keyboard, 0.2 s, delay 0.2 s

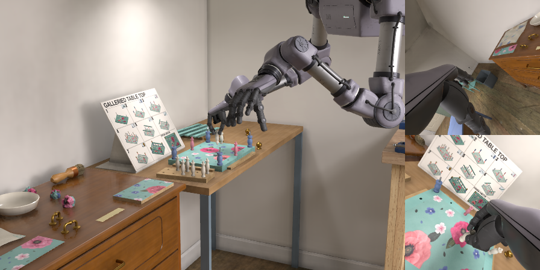R 56 496 2164, 0 100 0, -92 0 40, 8, tips 15 35 124, 21 59 125, 5 57 125, -12 42 56, -28 40 51. L 115 288 1339, -4 94 -35, 77 26 58, 96, tips 15 12 123, 26 -105 124, 5 -106 125, -16 -106 122, -40 -102 103. Base. Camera 604, 0 23 97, 100 1 0

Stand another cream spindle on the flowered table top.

R> d28 f1 w33 e7 x8
